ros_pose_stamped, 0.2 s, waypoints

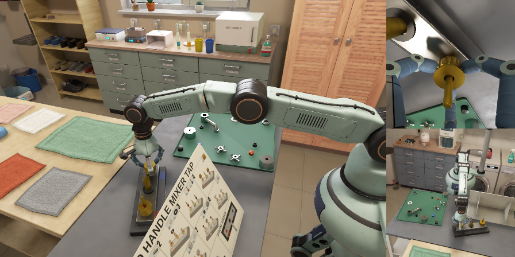R 688 116 70, -1 3 -100, 60 -80 -3, 37, tips 0 -28 132, 23 12 131, -22 13 131. Base. Camera 262 685 738, 32 -75 -59, -93 -36 -5
pose: {position: {x: 0.6883, y: 0.1164, z: 0.0698}, orientation: {x: -0.948, y: -0.319, z: 0.002, w: 0.016}}
gripper: {position: 0.0374}
thumb: {thumb_x: 0.0000, thumb_y: -0.0283, thumb_z: 0.1321}
index: {index_x: 0.0228, index_y: 0.0120, index_z: 0.1313}
middle: {middle_x: -0.0224, middle_y: 0.0133, middle_z: 0.1311}
base: {forward: 0.0000, left: 0.0000, turn_left: 0.000}

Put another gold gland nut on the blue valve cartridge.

pose: {position: {x: 0.6869, y: 0.1149, z: 0.0687}, orientation: {x: -0.996, y: -0.085, z: 0.005, w: 0.016}}
gripper: {position: 0.0229}
thumb: {thumb_x: 0.0000, thumb_y: -0.0163, thumb_z: 0.1262}
index: {index_x: 0.0056, index_y: 0.0035, index_z: 0.1211}
middle: {middle_x: -0.0052, middle_y: 0.0040, middle_z: 0.1207}
